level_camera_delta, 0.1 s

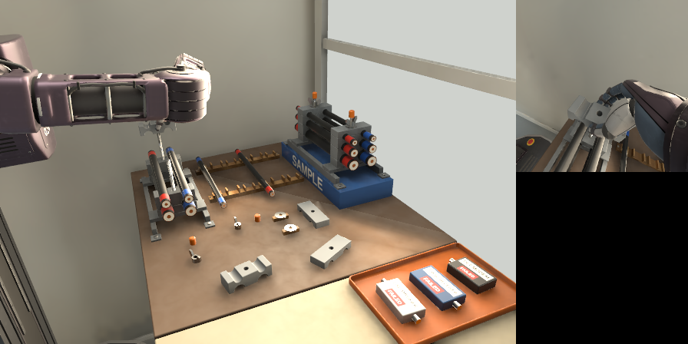R -299 339 1016, -42 89 -15, -34 0 94, 31, tips 13 16 105, 20 60 105, 5 60 105, -8 36 47, -19 35 43. Base. Camera 529, -3 44 90, 100 7 0

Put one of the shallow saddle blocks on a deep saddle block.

R499504500499499500485t501519495i499491498m500490496r500500500l500500500 B500500500
